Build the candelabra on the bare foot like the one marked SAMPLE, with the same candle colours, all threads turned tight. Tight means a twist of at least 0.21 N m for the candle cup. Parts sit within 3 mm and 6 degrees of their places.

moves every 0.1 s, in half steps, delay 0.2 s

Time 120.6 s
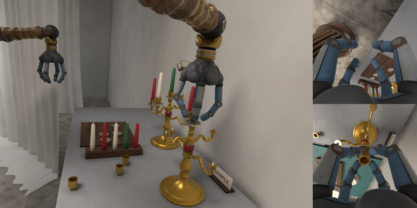C514 R534544400498600502600502490040t500471679i529500678m500530678r471500679e470467317 L341553548500600500496500600059t500540679i539500679m500461679r461500679e237494546

R498498498502406498500
R498498500502406498500e505486505
R498498500502406498500
R498496498502406498500e506492507
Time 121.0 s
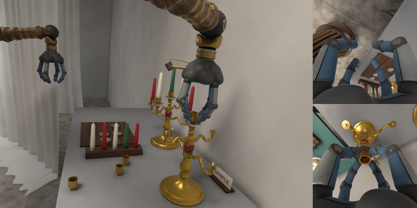C514 R534543400498600502580500559040t500471679i529500678m500530678r471500679e470465317 L341553548500600500496500600059t500540679i539500679m500461679r461500679e237493546

R496498499502406500500
R496498499502406498500e506490507
R498498498502406498500
R498496498502406498500e506490507
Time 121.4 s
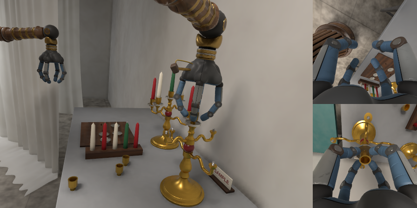C514 R534543400498600502520498598040t500471679i529500678m500530678r471500679e470463317 L341553548500600500496500600059t500540679i539500679m500461679r461500679e237494546

R496498501502406498500
R496496499502406498500e503492503
R498498498502406498500
R498498498502406498500e503490503
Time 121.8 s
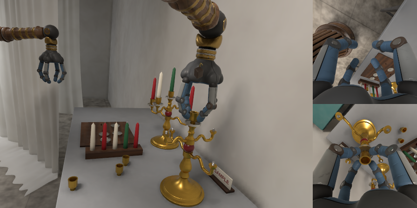C514 R534543400498600502450498586040t500471679i529500678m500530678r471500679e471461317 L341553548500600500496500600059t500540679i539500679m500461679r461500679e237494546

R498498498502408500500
R498496500502432500500
R496498501502470498500
hold
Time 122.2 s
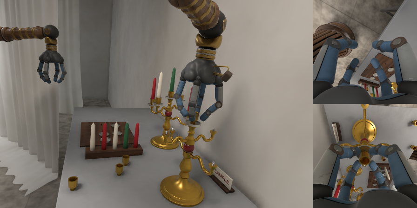C514 R534543400498600502405497531040t500471679i529500678m500530678r471500679e471459317 L341553548500600500496500600059t500540679i539500679m500461679r461500679e237494546

hold
hold
hold
hold
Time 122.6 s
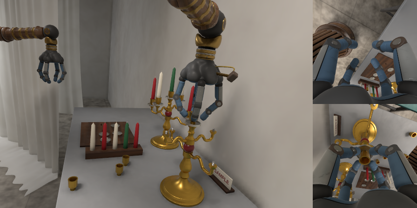C514 R534543400498600502402498518040t500471679i529500678m500530678r471500679e471459317 L341553547500600500496500600059t500540679i539500679m500461679r461500679e237494546

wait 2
R496498499500502500500t500503500i498500500m500497500r504500500
R496498499500504500500t500505500i496500500m500496500r505500500
R498498500500508500500m500496500r506500499
R498498500500518500500t500505500i496500500m500496500r506500499
R498498500498548502500t500505500i496500500m500496500r505500500e504498507
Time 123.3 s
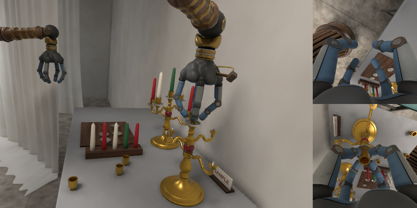C514 R533543400498600502402498521033t500474679i527500678m500527679r474500679e471460317 L341553548500600500496500600059t500540679i539500679m500461679r461500679e237494546

R498498498498578502500t500499500i496500500m500496500r500499500
R498498498498590500500t500499499i495500500m500495500e500502502
R496498499498592500500t500503499i498500499m500498499r504499498
R498496498498594502500t500508497i493500496m500493496r511500496
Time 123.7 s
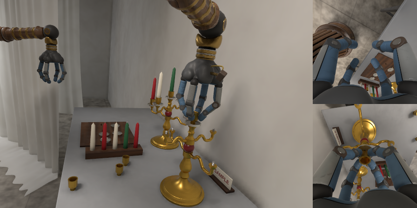C514 R534543400498600502420497560028t500476679i524500679m500524679r476500679e471460317 L341553548500600500496500600059t500540679i539500679m500461679r461500679e237493546

R498498498498594502500t500511496i488500493m500488493r516500493e504506507
R498498498498592502500t500511494i486500492m500486492r517499491
R496498499498592502500t500510495r516498492
R496498499498594502500t500510495i486501493e501510506
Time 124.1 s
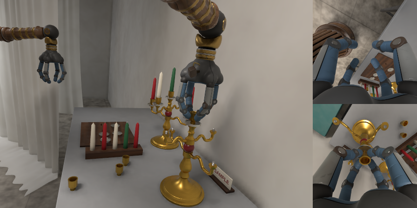C514 R534543400498600502480498598025t500478679i522500678m501522678r478501679e471461317 L341553548500600500496500600059t500540679i539500679m500461679r461500679e237494546

R496498499498594502500
R496498501498592502500e501508506
R496496501498592502500
R496498499498592502500e501512506
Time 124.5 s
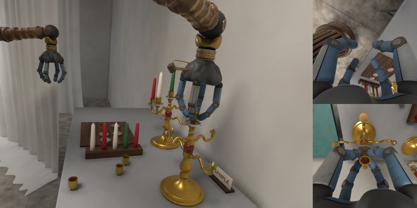C514 R534544400498600502550499587024t500479678i522500678m501522678r478501679e470464317 L341553547500600500496500600059t500540679i539500679m500461679r461500679e237493546

R498498498498594502500
R498498498498594502500e501510506
R496498499498592500500
R496498499498592500500i486501493m498487494e501510506
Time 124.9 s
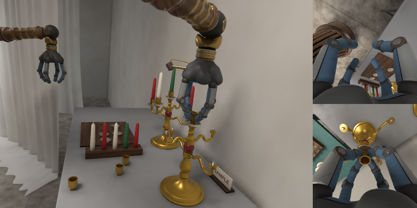C514 R534544400498600502595501532024t500478679i522500678m501522678r478501679e470466317 L341553548500600500496500600059t500540679i539500679m500461679r461500679e237494546

R498498498498594502500
R498498498498594502500e502514508
R498498498498592502500
R498498498498592502500e499514506
